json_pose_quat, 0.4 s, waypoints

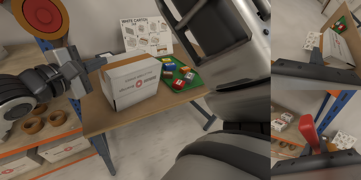R 535 2 444, 87 -30 -40, 0 -80 60, 22. L 407 -164 270, 34 -93 -12, -33 0 -95, 0. Base. Head -38 41. Camera 107 -52 427, 59 -46 -66, -62 -79 0
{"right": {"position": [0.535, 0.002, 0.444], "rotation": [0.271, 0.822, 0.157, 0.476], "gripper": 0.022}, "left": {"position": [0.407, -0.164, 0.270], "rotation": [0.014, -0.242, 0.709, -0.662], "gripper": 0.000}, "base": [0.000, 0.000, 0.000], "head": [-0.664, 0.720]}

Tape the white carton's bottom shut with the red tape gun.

{"right": {"position": [0.535, 0.003, 0.445], "rotation": [0.275, 0.820, 0.159, 0.476], "gripper": 0.000}, "left": {"position": [0.407, -0.162, 0.270]}, "base": [0.000, 0.000, 0.172], "head": [-0.661, 0.721]}
